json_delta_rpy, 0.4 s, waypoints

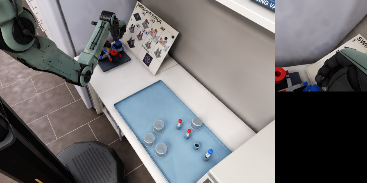R 613 386 147, 5 6 -100, 80 59 7, 29, tips 19 32 149, 31 80 150, 8 80 150, -13 49 80. Base. Camera 91 -565 949, 36 51 -79, 81 -59 -2

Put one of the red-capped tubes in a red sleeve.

{"arm": {"position": {"x": -15.7, "y": -142.2, "z": 9.6}, "rotation": {"roll": -0.8, "pitch": 0.3, "yaw": -14.8}, "grip": 0.26, "thumb": {"thumb_x": -0.1, "thumb_y": -0.2, "thumb_z": 0.0}, "index": {"index_x": 0.0, "index_y": 0.3, "index_z": 0.0}, "middle": {"middle_x": 0.0, "middle_y": -0.1, "middle_z": 0.0}, "ring": {"ring_x": 0.0, "ring_y": -0.1, "ring_z": -0.2}}, "base": {"forward": -0.1, "left": 0.0, "turn_left": 0.0}}
